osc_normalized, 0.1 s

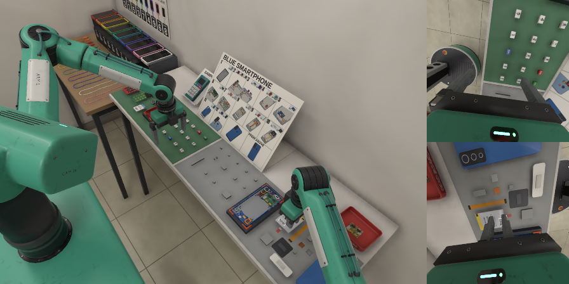R 597 -133 55, 0 1 -100, -100 -1 0, 17. L 486 388 86, 0 0 -100, 100 2 0, 110. Base. Camera 138 -329 839, 43 55 -71, 80 -61 1

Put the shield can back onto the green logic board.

[-0.009, -0.098, -0.008, 0.000, -0.001, 0.007, 0.69, 0.000, 0.000, 0.000, 0.000, 0.000, 0.000, -1.00, 0.000, 0.000, 0.000]
